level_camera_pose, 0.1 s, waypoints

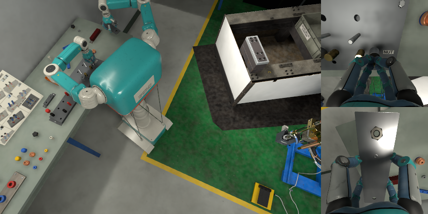R -418 1158 1203, 1 100 -1, -99 1 -11, 53, tips 0 -35 123, 34 0 122, 0 32 122, -31 0 123. L -560 1224 924, 1 100 0, -36 0 93, 0, tips 0 7 122, 7 0 123, 0 -7 122, -6 0 123. Base. Camera 1298, -1 92 40, 100 1 0
R395789551501600499401501489053t500500500i500500500m500500500r500500500 L360806481501600500464500593000t500500500i500500500m500500500r500500500 B500500500

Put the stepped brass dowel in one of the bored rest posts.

R395789551500600500401500488039t500505499i494498499m502497500r501497500 L360806481501600501464500593001t500487492i481500488m500518488r519500488
